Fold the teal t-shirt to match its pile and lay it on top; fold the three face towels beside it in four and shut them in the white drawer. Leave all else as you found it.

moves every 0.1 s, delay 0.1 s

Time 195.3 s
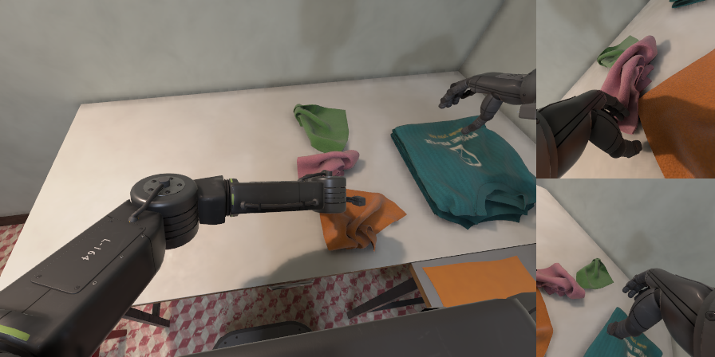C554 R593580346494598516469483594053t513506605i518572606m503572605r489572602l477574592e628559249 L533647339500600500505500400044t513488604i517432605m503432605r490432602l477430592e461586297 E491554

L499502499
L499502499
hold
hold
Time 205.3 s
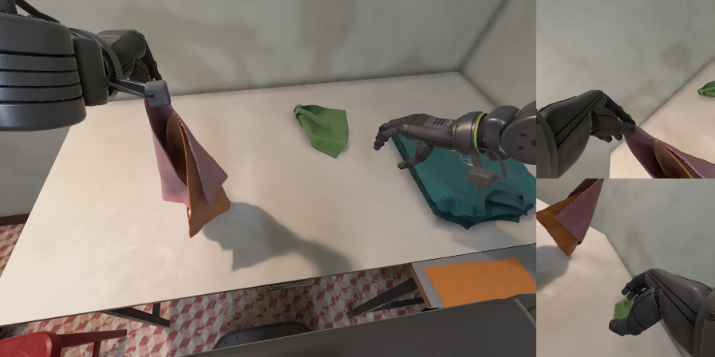C554 R559592329482597518430475567043t513511605i518568606m503567605r489568602l477570592e629560248 L459554332498591542505542409000t512464605i519457606m502459605r490462602l477460592e394506261 E491554

R452515476502480503500
R452515476502480503500
R452514475502480503500
R451514475501480503500
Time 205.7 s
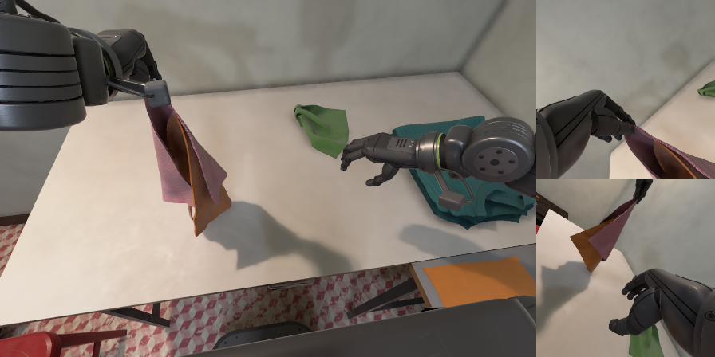C554 R543597322476596515418471549043t513511605i518568606m503567605r489568602l477570592e628556254 L459554332498591542505542409000t512464605i519457606m502459605r490462602l477460592e394506261 E491554

R451514475501480503500
R453514476501480504500e487489548
R459512480501483503500e486494542 Le500503500
R468510484500487503500e487497535
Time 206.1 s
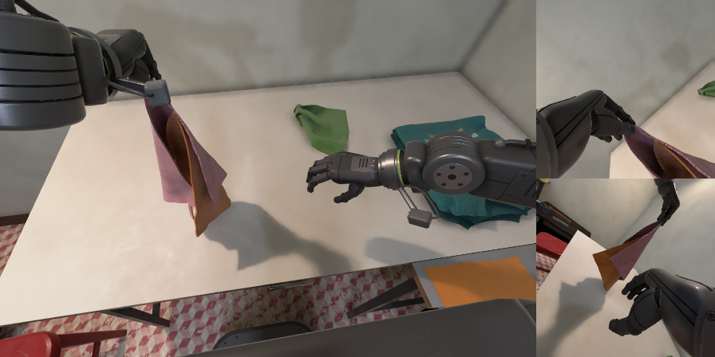C554 R527601314470595510410468528043t513511605i518568606m503567605r489568602l477570592e626551268 L459554332498591542505542409000t512464605i519457606m502459605r490462602l477460592e394506261 E491554

R480506489500492502500
hold
hold
hold
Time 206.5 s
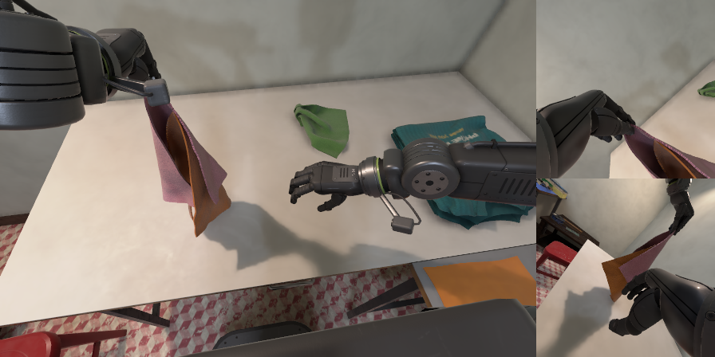C554 R521603311467594507408466520043t513511605i518568606m503567605r489568602l477570592e623550277 L459554332498591542505542409000t512464605i519457606m502459605r490462602l477460592e394506261 E491554

R499499499
hold
hold
hold
hold
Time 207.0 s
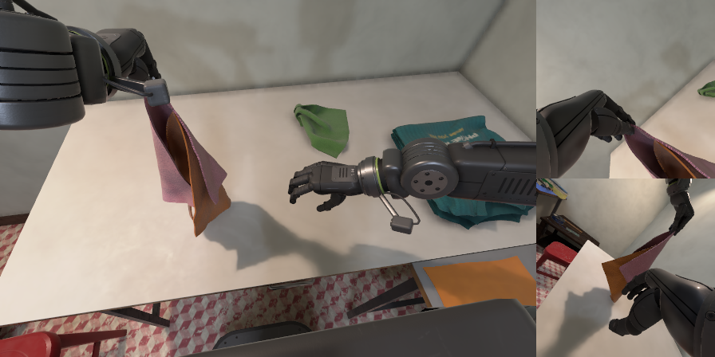C554 R520603311467594507408466520043t513511605i518568606m503567605r489568602l477570592e622550277 L459554332498591542505542409000t512464605i519457606m502459605r490462602l477460592e393506261 E491554

hold
R500500499
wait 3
R496500500501500499500t500496500i500504500m500504500r500503500l500503500 L500499501
R491501500503501499500 L499499505
R484501501505501498500l500503500 L499499510
R479501501506502497500 L498499514
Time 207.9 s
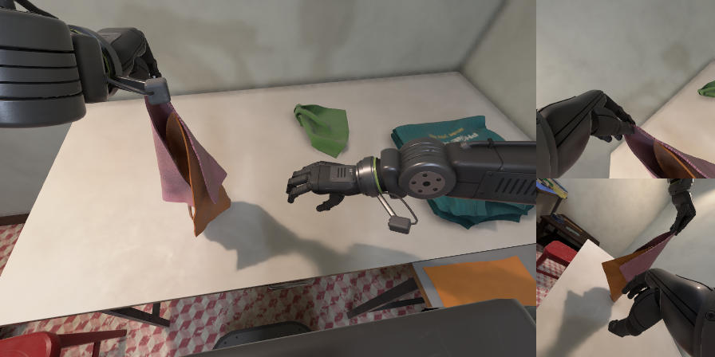C554 R519604311468594508408467520049t513509605i518570606m503570605r489570602l477572592e622550279 L459554333498591542505542409000t512464605i519457606m502459605r490462602l477460592e394506262 E491554

R475501502507502497500 L498498516
R474501502507503497500 L499498517
R473501502508503498500 L499498517e506498508
R474501502508503498500 L499498516
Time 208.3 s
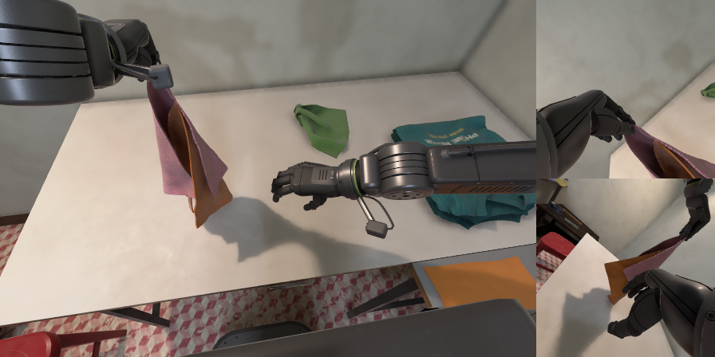C554 R512604312472595516407469519051t512507605i518571606m503571605r489571602l477573592e617551287 L459553338498591542505542409000t512464605i519457606m502459605r490462602l477460592e395507264 E491554

R474501503508503498500 L499498516
R474501503508503497500 L499497516
R473501503508502497500 L499498517
R473501502508502497500 L499498517
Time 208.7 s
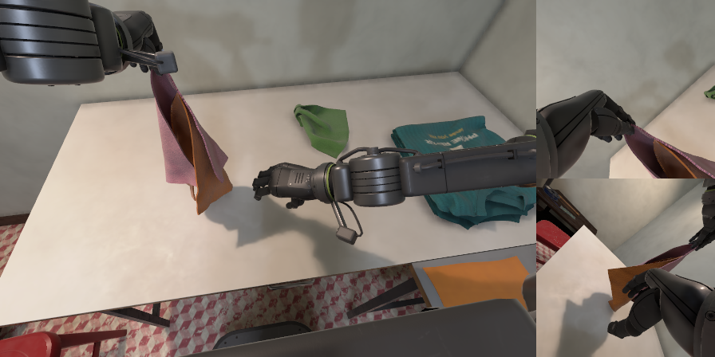C554 R504605314475594525407470520051t512507605i518571606m503571605r489571602l477573592e609556297 L459553344498591542505542409000t512464605i519457606m502459605r490462602l477460592e396507266 E491554

R474501502508502498500 L499498517
R474502502508503498500 L499498517
R474502502508503497500e467509524 L499497516
R474502501508502497500 L499497516
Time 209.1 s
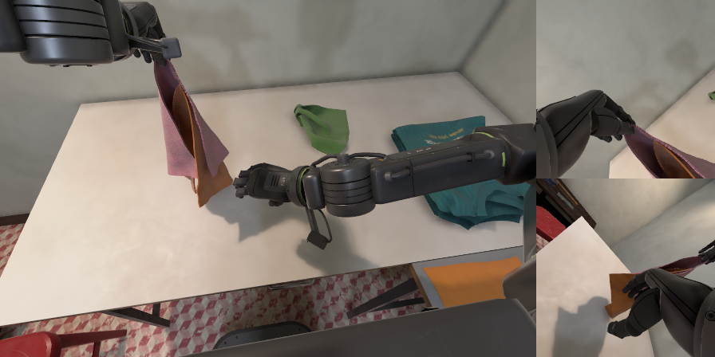C554 R495606315479592534406472520051t512507605i518571606m503571605r489571602l477573592e600561305 L458553350498591542505542409000t512464605i519457606m502459605r490462602l477460592e398508269 E491554

R474502502508502497500 L499498517e508499508
R475502502507502497500 L499498516
R479501501506502498500 L500498514
R484501500505501498500 L500498510
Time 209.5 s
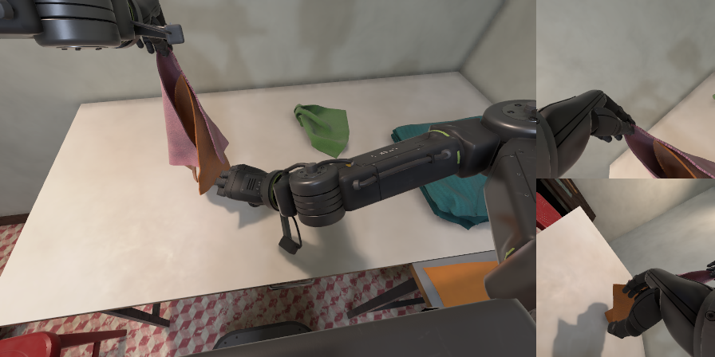C554 R486607317484589542406473520051t512507605i518571606m503571605r489571602l477573592e588563312 L458552356498591542505542409000t512464605i519457606m502459605r490462602l477460592e400508271 E491554

R490500499
L500499502
hold
hold
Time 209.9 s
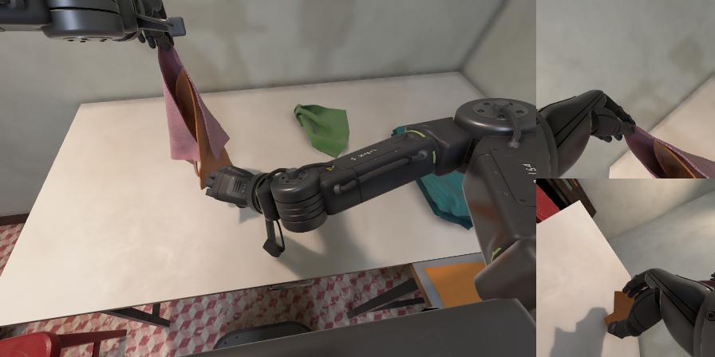C554 R482607317486588546405474520051t512507605i518571606m503571605r489571602l477573592e582565315 L458552359498591542505542409000t512464605i519457606m502459605r490462602l477460592e401508273 E491554

hold
hold
hold
R501500500 L502499498
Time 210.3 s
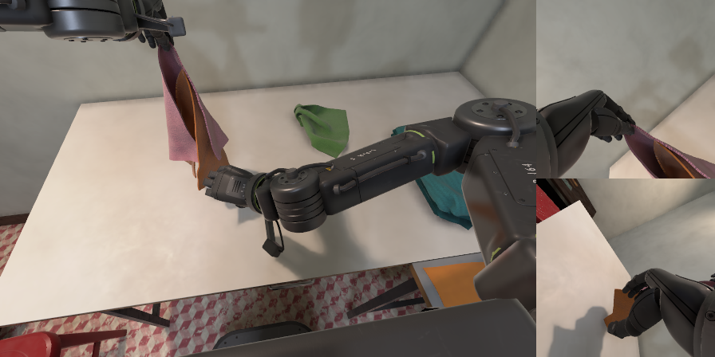C554 R482607317486588546405474520051t512507605i518571606m503571605r489571602l477573592e582565315 L458552359498591542505542409000t512464605i519457606m502459605r490462602l477460592e401508273 E491554

hold
hold
hold
hold
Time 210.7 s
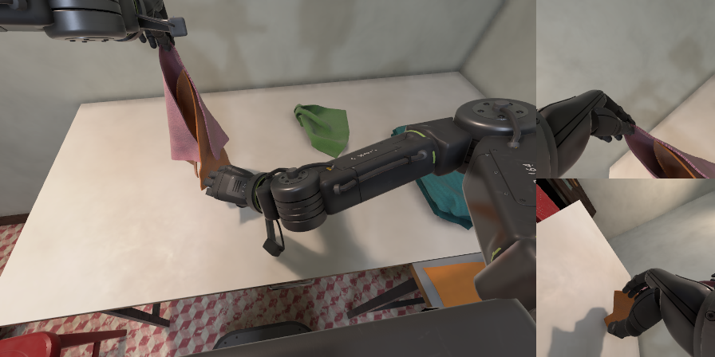C554 R482607317486588546405474520051t512507605i518571606m503571605r489571602l477573592e582565315 L458552359498591542505542409000t512464605i519457606m502459605r490462602l477460592e401508273 E491554

hold
hold
hold
hold
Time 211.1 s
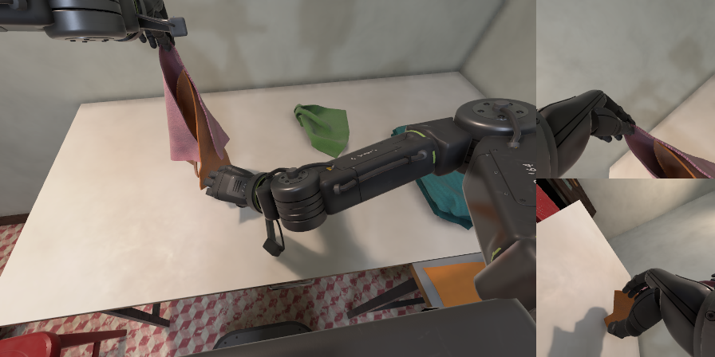C554 R482607317486588546405474520051t512507605i518571606m503571605r489571602l477573592e582565315 L458552359498591542505542409000t512464605i519457606m502459605r490462602l477460592e402508273 E491554

hold
hold
hold
R494502498501500500500
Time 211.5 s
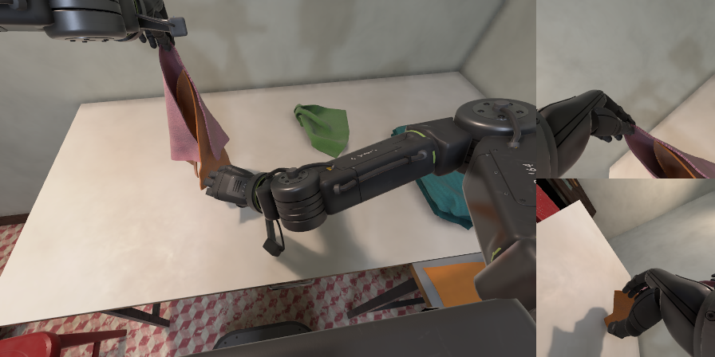C554 R482607317486588546405474520051t512507605i518571606m503571605r489571602l477573592e582565315 L458552359498591542505542409000t512464605i519457606m502459605r490462602l477460592e402508273 E491554

R487504498502501500500
R477507497503501500500
R471509498503501500500e466509509
R469510499503501499500e463510508
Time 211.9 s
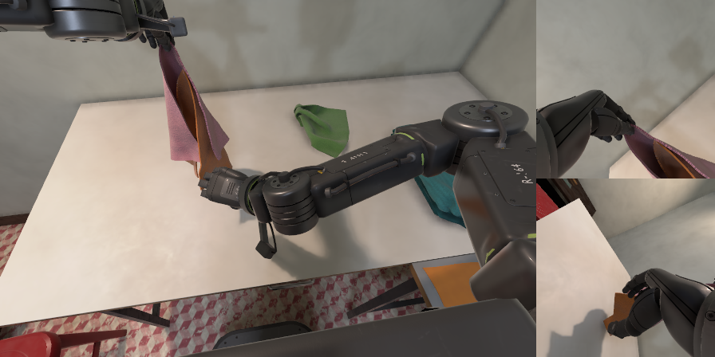C554 R478608317486587548406474520051t512507605i518571606m503571605r489571602l477573592e577567316 L458552359498591542505542409000t512464605i519457606m502459605r490462602l477460592e401508273 E491554

R470510501504501499500e466510506
R474509503e470509503
R477509504503501500500e475508502
R481509506503501500500
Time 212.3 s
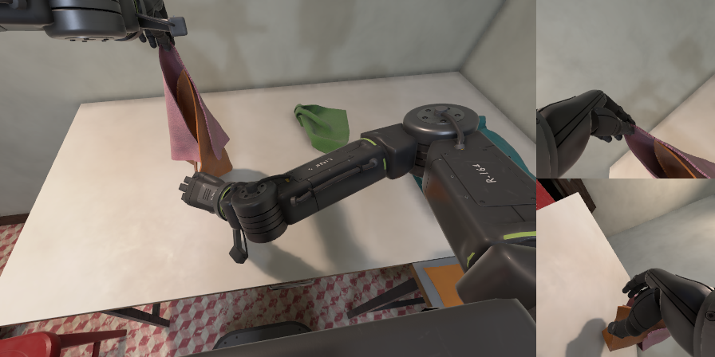C554 R468612318488585551405475520051t512507605i518571606m503571605r489571602l477573592e566570318 L458552359498591542505542409000t512464605i519457606m502459605r490462602l477460592e402508273 E491554

R483508507
R487507509502500500500
R490507510
R493507511501500500500
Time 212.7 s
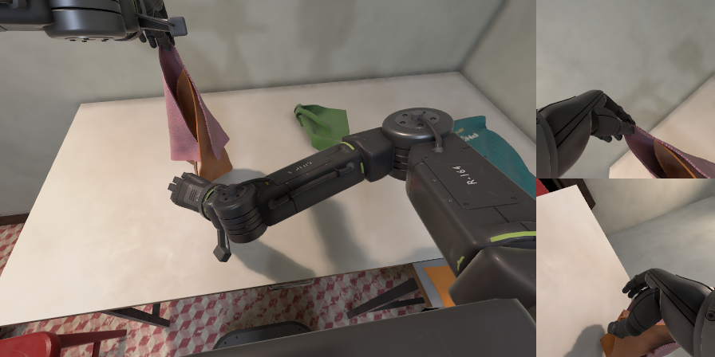C554 R462615321489584553406474520051t512507605i518571606m503571605r489571602l477573592e559572319 L458552359498591542505542409000t512464605i519457606m502459605r490462602l477460592e402508273 E491554

R496506512
R500505515
R503505517
R506505520
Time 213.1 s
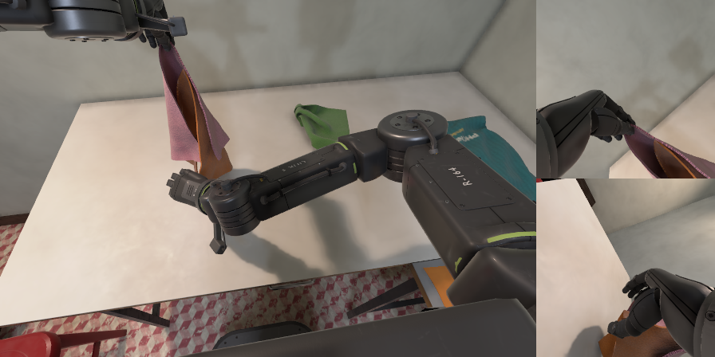C554 R460617325489584554405474520051t512507605i518571606m503571605r489571602l477573592e558573319 L458552359498591542505542409000t512464605i519457606m502459605r490462602l477460592e402508273 E491554

R509504522
R510503520e511495500
R509502516e510495500
R506501509e506497500
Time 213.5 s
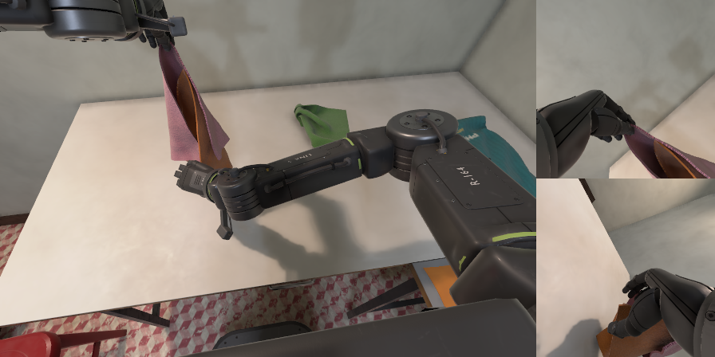C554 R462619332489584554405474520051t512507605i518571606m503571605r489571602l477573592e562572318 L458552359498591542505542409000t512464605i519457606m502459605r490462602l477460592e402508273 E491554

R504500504e503498500
Re501497501
hold
hold
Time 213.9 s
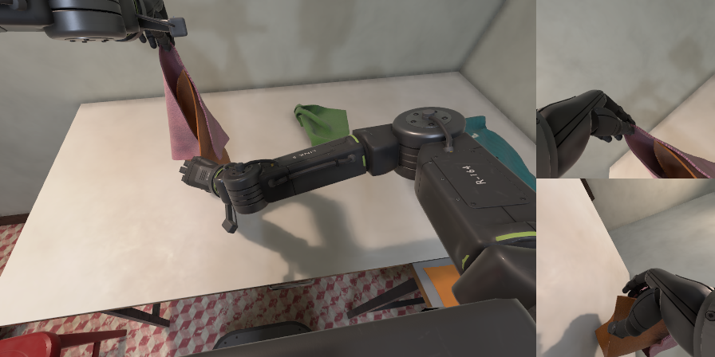C554 R464619335489584554406474520051t512507605i518571606m503571605r489571602l477573592e564571318 L458552359498591542505542409000t512464605i519457606m502459605r490462602l477460592e402508273 E491554

R500499499
hold
hold
hold
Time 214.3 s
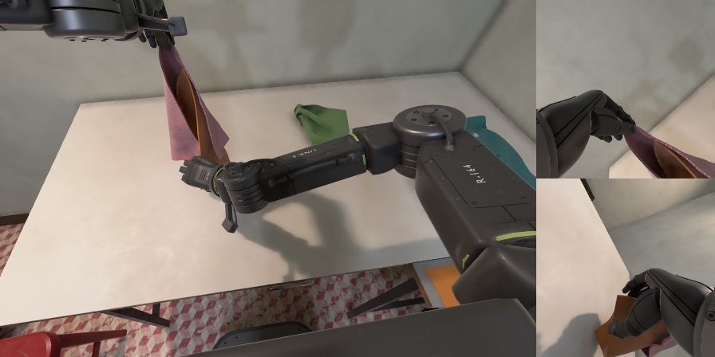C554 R464619335489584554405474520051t512507605i518571606m503571605r489571602l477573592e563571319 L458552359498591542505542409000t512464605i519457606m502459605r490462602l477460592e402508273 E491554

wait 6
Rt500504500i500497500m500496500r500496500l500495500
Rt500505500i500496500m500495500r500495500l500494500
Ri500496500m500495500r500495500l500495500
Rt500504500i500495500m500495500r500495500l500495500
Rt500504500i500495500m500495500r500495500l500495500
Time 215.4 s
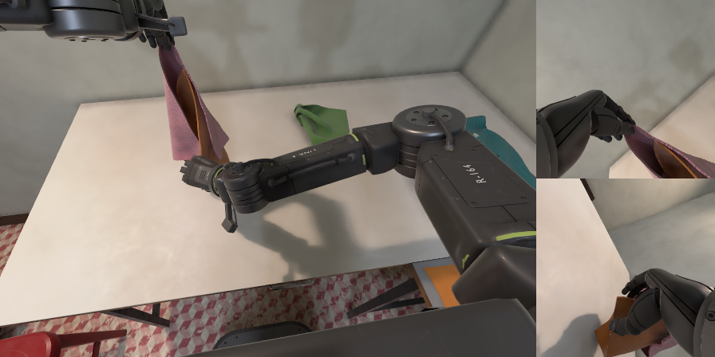C554 R464619335489584554405474520043t513511605i518568606m503567605r489566602l477568592e563571319 L458552359498591542505542409000t512464605i519457606m502459605r490462602l477460592e402508273 E491554

Rt500504500i500495500m500495500r500495500l500495500
Rt500504500i500494500m500495500r500495500l500495500
Rt500504500i500494500m500495500r500495500l500495500
Rt500505500i500494500m500495500r500495500l500495500
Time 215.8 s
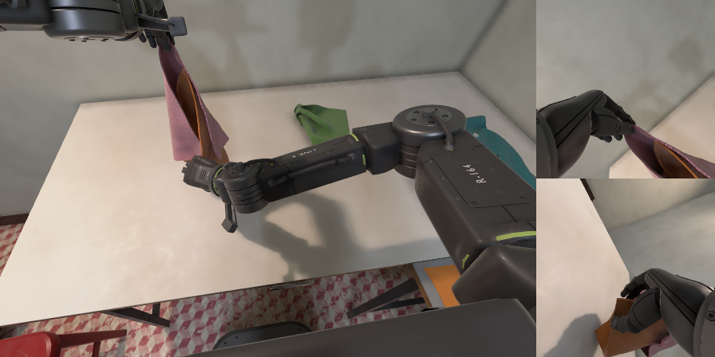C554 R464619335489584554405474520032t513516605i518562606m503561605r489560602l477561592e563571319 L458552359498591542505542409000t512464605i519457606m502459605r490462602l477460592e402508273 E491554

Rt500505500i500494500m500495500r500495500l500495500
Rt500505500i500494500m500495500r500495500l500495500
Rt500505500i500494500m500495500r500495500l500495500
Rt500505500i500494500m500495500r500495500l500495500
